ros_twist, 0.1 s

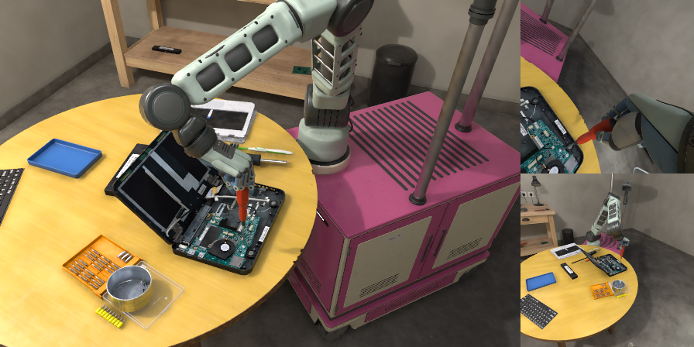R 695 286 946, -5 11 -99, -84 53 10, 3, tips 14 33 104, 16 62 108, 5 34 54, -8 32 49, -18 32 45. Camera 917 862 1523, -32 -68 -66, -91 42 0

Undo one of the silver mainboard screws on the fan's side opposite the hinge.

twist: {linear: {x: -0.003, y: -0.006, z: 0.038}, angular: {x: 0.00, y: 0.00, z: 0.00}}
gripper: {position: 0.000}
thumb: {thumb_x: 0.000, thumb_y: 0.000, thumb_z: 0.000}
index: {index_x: 0.000, index_y: 0.000, index_z: 0.000}
middle: {middle_x: 0.000, middle_y: 0.000, middle_z: 0.000}
ring: {ring_x: 0.000, ring_y: 0.000, ring_z: 0.000}
little: {little_x: 0.000, little_y: 0.000, little_z: 0.000}
